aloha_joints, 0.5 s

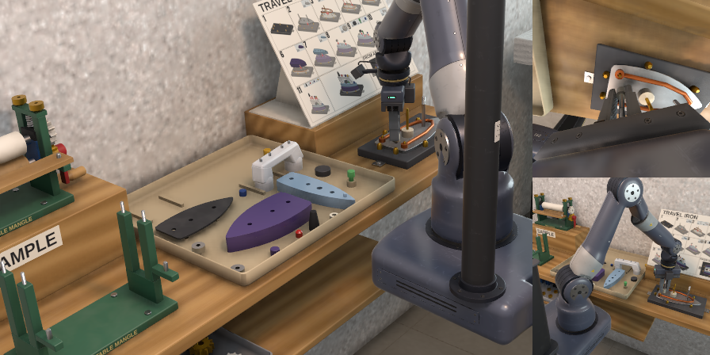R joints 32 37 94 0 49 -66, 424 -225 52, 0 0 -100, 57 -82 0, 17. Torso joints 512. Base. Camera -758 1189 850, 68 -59 -44, -68 -73 -8
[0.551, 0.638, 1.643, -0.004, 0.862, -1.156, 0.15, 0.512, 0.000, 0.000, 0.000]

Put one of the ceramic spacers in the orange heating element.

[0.555, 0.654, 1.644, 0.004, 0.847, -1.163, 0.27, 0.511, 0.000, 0.000, 0.000]
